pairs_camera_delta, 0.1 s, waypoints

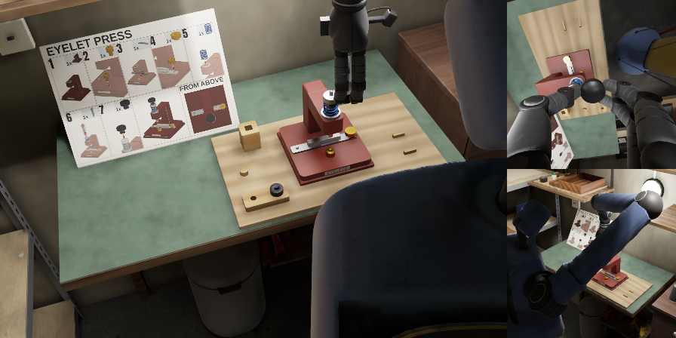R 180 -162 1062, 8 69 72, 1 72 -69, 32, tips 0 -28 176, 15 28 178, -15 26 178. Base. Camera 932, -9 -69 -72

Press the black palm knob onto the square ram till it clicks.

position x=-16 y=-24 z=+11 rotation rx=-0.5 ry=-6.0 rz=-6.7 grip=-14 thumb thumb_x=+0 thumb_y=+27 thumb_z=-11 index index_x=+0 index_y=-22 index_z=-7 middle middle_x=+0 middle_y=-21 middle_z=-7 | base forward=+0 left=+0 turn_left=-0.1
